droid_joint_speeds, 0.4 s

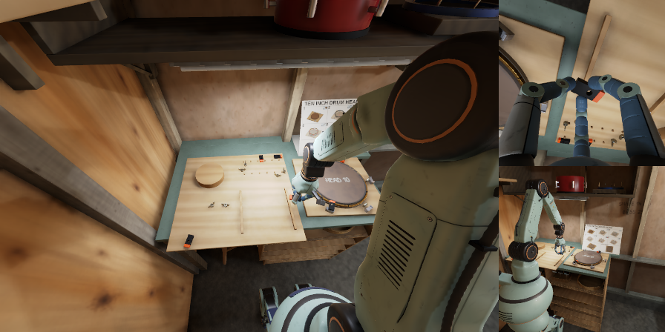R joints 5 17 125 2 31 -82, 371 -29 99, -1 1 -100, 26 96 1, 22, tips 0 -18 146, 16 9 146, -18 10 146. Torso joints 281. Base. Head -5 50. Camera 49 203 707, 64 -6 -77, -9 -100 0

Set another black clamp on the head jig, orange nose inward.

[0.73, 0.06, -0.07, 0.19, 0.04, 0.01, 0.95, 0.000, 0.000, 0.000, 0.000, 0.000, 0.000, 0.000, 0.000, 0.000, 0.000, 0.000, 0.000, 0.000, 0.00, 0.00]
